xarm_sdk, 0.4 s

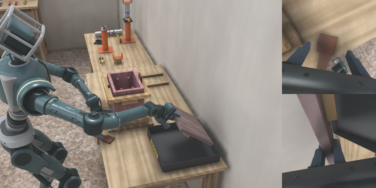R 682 -469 237, 81 5 -59, -59 16 -79, 18. L 380 -202 63, 19 -29 -94, -82 -57 1, 85. Base. Camera -113 -1485 1241, 41 72 -56, 87 -50 0
right.set_servo_cartesian([682.5, -469.2, 236.9, -126.6, 9.1, -92.9])
right.set_gripper_position(138)
left.set_servo_cartesian([380.1, -201.9, 62.5, 179.5, -20.1, -55.2])
left.set_gripper_position(655)
base.move(0.0, 0.0, 0.0)

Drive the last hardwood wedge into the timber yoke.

right.set_servo_cartesian([682.0, -469.5, 239.3, -125.6, 9.0, -92.8])
right.set_gripper_position(0)
left.set_servo_cartesian([385.8, -203.5, 46.6, 179.6, -20.1, -55.1])
left.set_gripper_position(554)
base.move(0.2, 0.1, 0.0)
